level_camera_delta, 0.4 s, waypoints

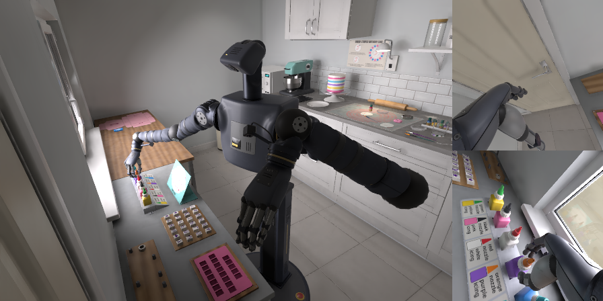R -597 759 1322, 0 100 0, -36 0 -93, 35, tips 14 22 124, 24 72 125, 6 72 125, -10 40 66, -22 39 59. L 43 386 424, 0 100 0, 67 0 74, 96, tips 15 12 123, 21 -106 124, 4 -106 125, -13 -107 122, -28 -104 102. Base. Camera 860, -3 44 90, 100 7 0

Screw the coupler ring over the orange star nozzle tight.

R500500500500502500490t501505500i500495500m500495500r500500500l500500500 L500500500 B500500500
